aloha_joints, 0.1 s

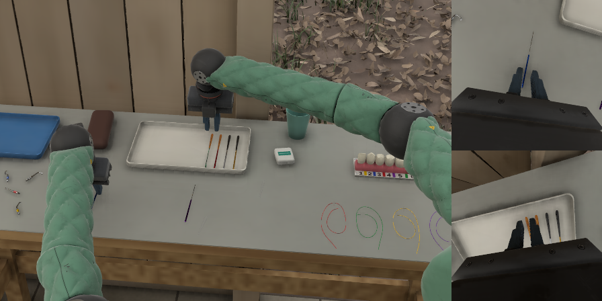R joints 81 45 -79 55 -111 84 67, 1015 -593 42, 13 -19 -97, -83 -55 0, 14. L joints 80 -5 -76 38 -101 65 -15, 1062 -224 37, 25 -36 -90, -82 -57 0, 18. Torso joints 573. Camera 27 538 1069, 51 -62 -59, -77 -64 0
[1.401, -0.088, -1.332, 0.657, -1.764, 1.141, -0.268, 0.17, 1.410, 0.779, -1.377, 0.962, -1.935, 1.463, 1.172, 0.13, 0.573]

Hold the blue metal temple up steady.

[1.401, -0.089, -1.332, 0.655, -1.764, 1.141, -0.269, 0.17, 1.413, 0.820, -1.374, 1.100, -1.936, 1.512, 1.277, 0.25, 0.573]
